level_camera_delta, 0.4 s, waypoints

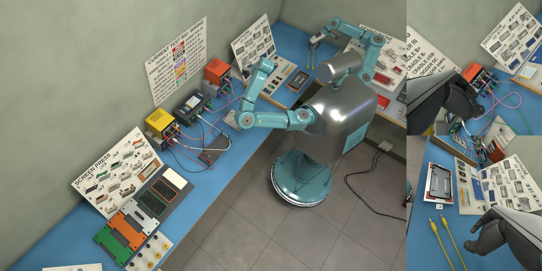R 776 1352 1576, 16 98 10, -98 17 -8, 11, tips 15 28 124, 15 65 125, 6 43 74. L 249 1169 1112, 2 100 2, 62 0 -78, 11, tips 15 -28 125, 15 -66 125, 6 -43 74. Base. Camera 1474, -1 85 53, 100 1 0

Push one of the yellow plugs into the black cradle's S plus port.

R497537484453533516501t500500500i500500499m500501500 L500500500500500500499t499500499i500501500m500500500 B500500500
